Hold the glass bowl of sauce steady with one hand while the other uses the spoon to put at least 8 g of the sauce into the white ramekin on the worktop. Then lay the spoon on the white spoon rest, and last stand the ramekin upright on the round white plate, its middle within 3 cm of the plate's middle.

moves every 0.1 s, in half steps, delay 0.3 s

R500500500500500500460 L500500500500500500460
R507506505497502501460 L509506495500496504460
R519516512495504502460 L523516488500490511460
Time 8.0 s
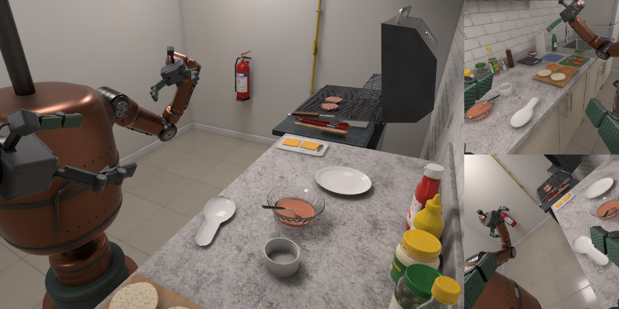C528 R442557371544526586574543449138e362610320 L450567499512519403406534495138e414635583

R540536528488510503460 L551534472500476522460
R566558545481514505460 L583554459499464534460
R586576558475520507460 L608570446498452545460
R597586563473522508460 L619578440498446551460
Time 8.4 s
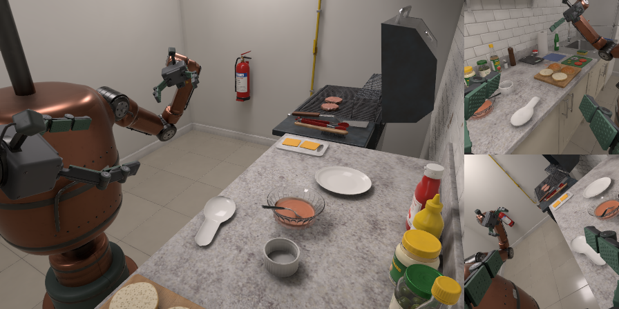C528 R444559372545528585573543447122e362610320 L452569497515519403405531492119e413635583

R603590565471524507460 L623582439499444554460
R602590567471524507460e550488521 L623582439499442554460
R602590567471524507460 L623582439499442554462
R602590567471524507468 L623582439498442551500e593390517
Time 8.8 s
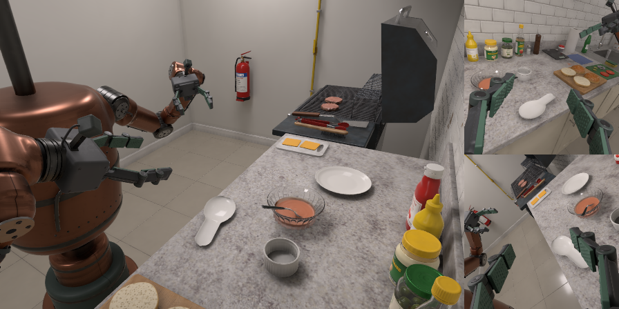C528 R459572382552542574565537433086e366609321 L471581488535526410406504465082e409633586

R603592565469524506500 L622582437498442551500e622386495
R603590565469524506500 L622584437500442552500
R595584562473524508500 L614576442499446549500
R583572555476522505500 L603566452499452543500e622390447
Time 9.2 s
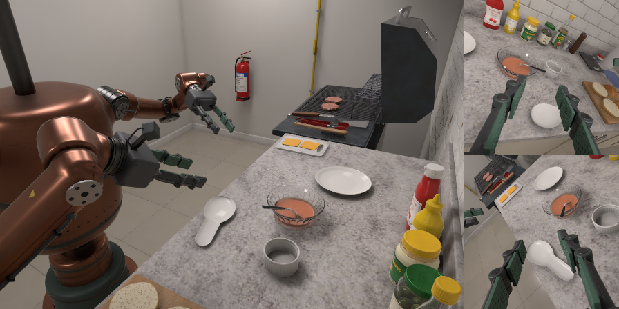C528 R477588394559556558553527419050e375606325 L492596477553539425427476436046e419617592

R571564547479518504500 L589556459499458539500
R567560546479516504500 L587554463500460537500e600468423
R572562546478518506500 L589554459499458539500e600526401
R571560547480518507500 L587556459500460537500e594548390
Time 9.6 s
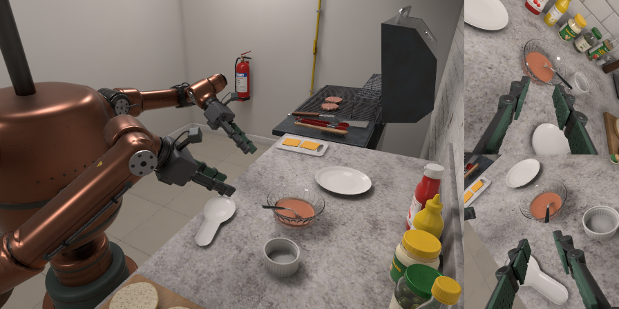C528 R493603405563567539541514410041e388601333 L512609467559555442460458419040e442598585

R559552540483514504500 L572548463499466532500
R541536526488510502500 L552536470499474523500
R521518513494506500500 L527518483
L509506493500494504500
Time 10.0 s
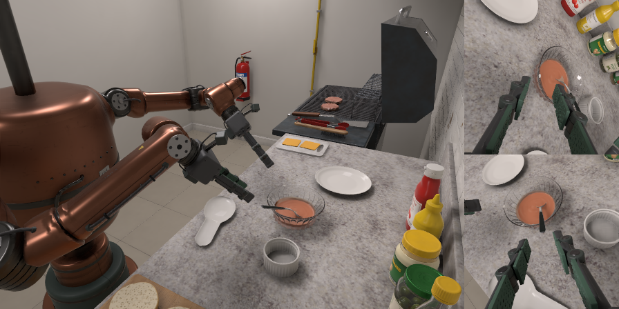C528 R505614413564573524531504405041e400597343 L527619460558569456491452413040e460597570

L500500500
hold
hold
hold
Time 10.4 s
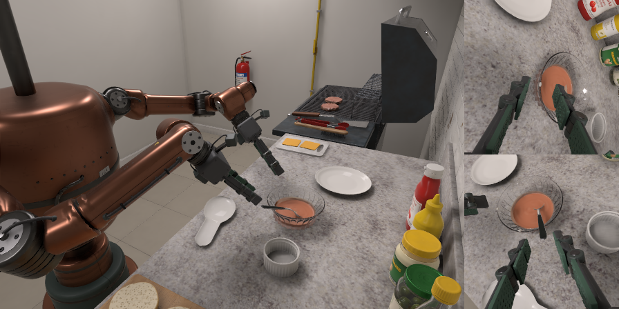C528 R509617415564574519528500404041e404596349 L533623457555573460502451413040e466601561

L500498500
hold
hold
L497498501
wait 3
R500500500500500500490 L501500498500500500486
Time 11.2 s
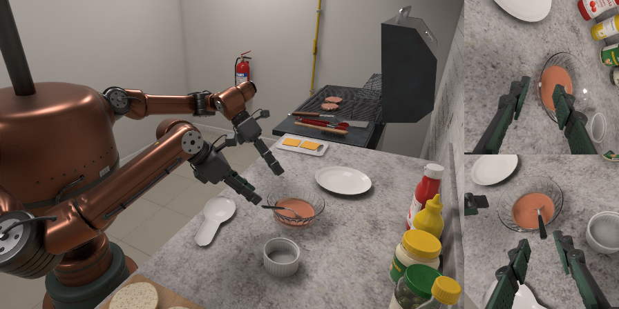C528 R509617416564574519528500404041e404596349 L532623457555573461502451413040e466601560

R506508500 L507508494
R516518504 L514518488
R529536508 L526536480
R541550511 L533548473
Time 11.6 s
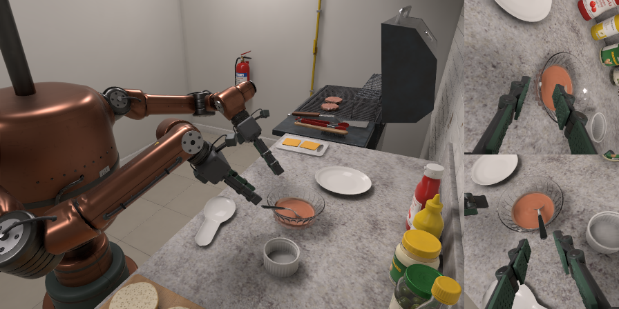C528 R510617416564574519528500404039e404596349 L532623457555573461502451413039e466601561

R542552509 L535552474
R537546509 L532544476
R529532508 L525534482
R521526507498500499470 L518524484500500500474
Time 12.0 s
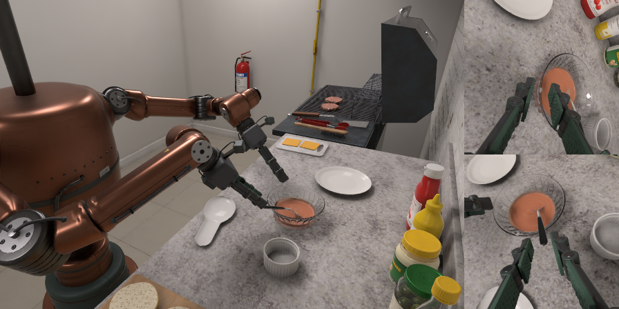C528 R515624417564574519528500404031e406598352 L537629454555573461502452413026e468604557

R514516504 L510514491
hold
L500500500
hold
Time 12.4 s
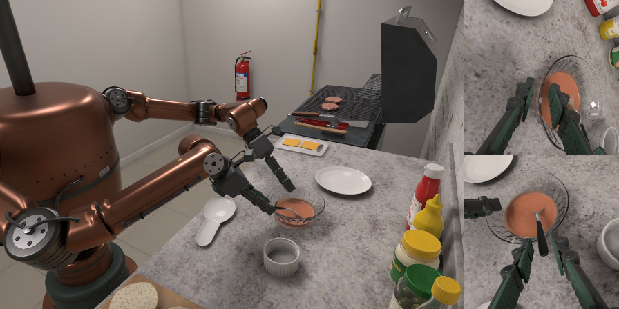C528 R520629418564574519528500404030e408600357 L541635451555574461502452413025e469608553

hold
hold
L498500499
hold
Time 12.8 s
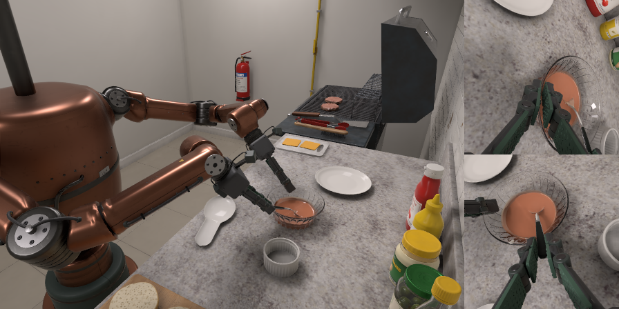C528 R521631419564574518528500404014e409601358 L542636450555574461502452413005e469609552

hold
R493482506503502503500
R485460511506502507500
R474430515506504518500
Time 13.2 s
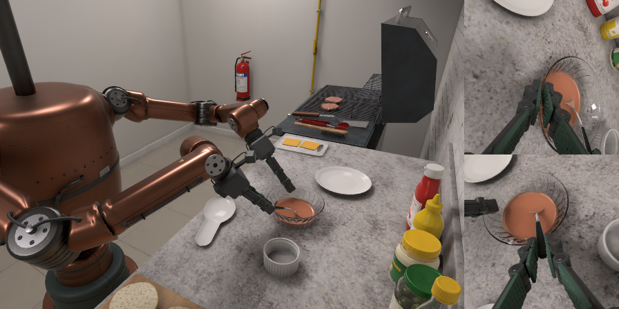C528 R521631419564574518528500404014e408601357 L542636450555574461503452412005e469609552

R466416514501504529500
R464422509493504547500
R467446501487502557500
R479484498488500549500
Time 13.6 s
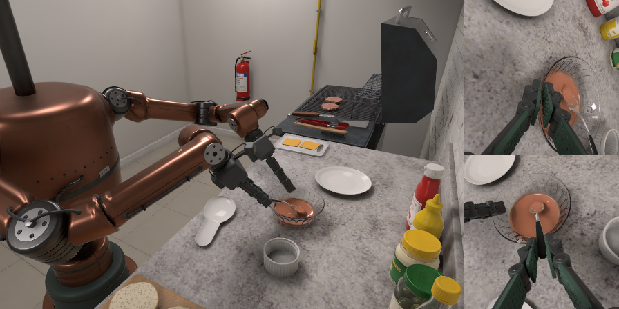C528 R519625420561576519527503404014e410597358 L542636450555574461503452412005e469609552

R494518500
R514548502502502490500e494544493 L498500499
R531560504509502458500
R542566509517500440500
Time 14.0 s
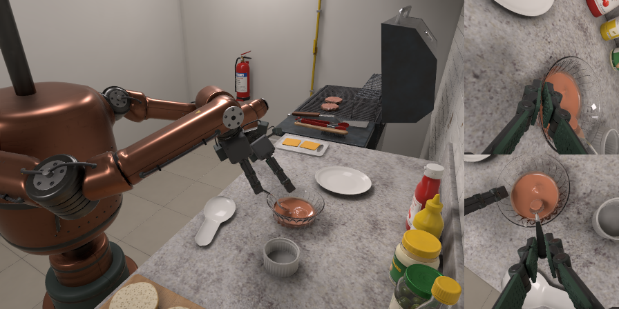C528 R513615421534593514524506403014e417579370 L542636450555574461503452412005e469609552

R543560512519500434500
R531538509521500431500
R511514505521500424500
R488500497524498419500e396644438
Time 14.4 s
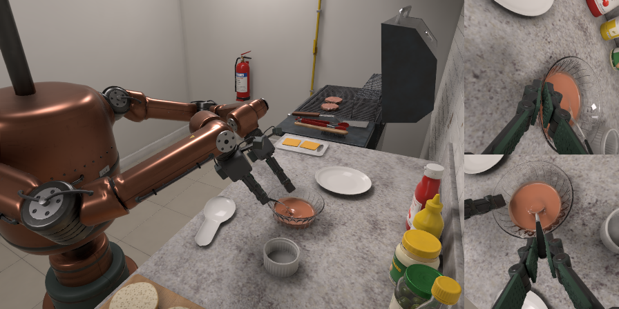C528 R518624422550585517524505403014e414591365 L542636450555574461503452412005e469609552

R473502491522498422500
R466502477516500446500
R462500456507502473500
R452498423502506494500
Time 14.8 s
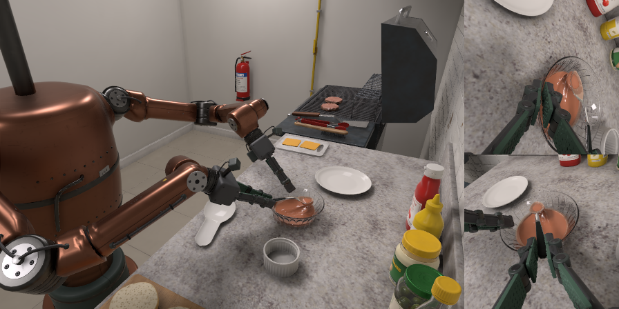C528 R521629423584548527527506404014e401613353 L542636450555574461503452412005e469609552

R440500394498508504500e431494427
R430502377499508508500
R428500372499508508500
R428502372499508508500
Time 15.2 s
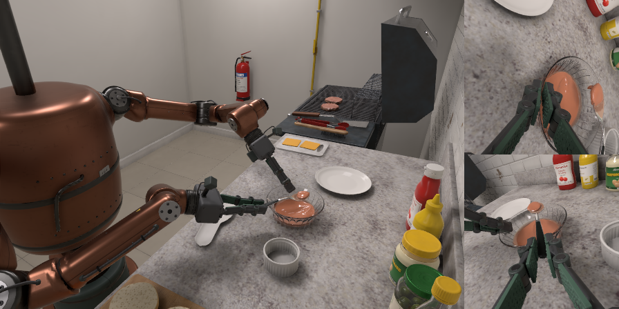C528 R515629416591531528527506404014e386628347 L542636450555574461503452412005e469609552

R430500377500508506500
R442502397498508506500e422470443
R457500423e442472458
R475500457498504504500e469480476
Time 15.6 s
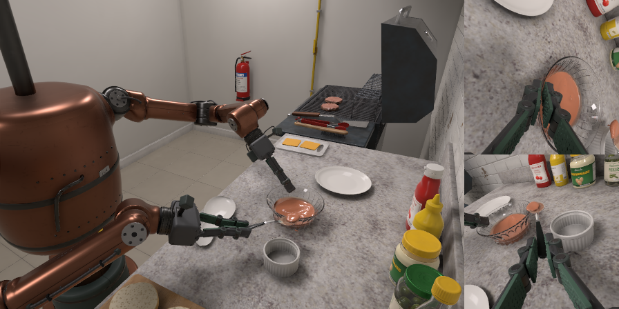C528 R501630392591536522521507402014e371625332 L542636450555574461503452412005e469609552

Re487494490
hold
R501500498500500500500
hold
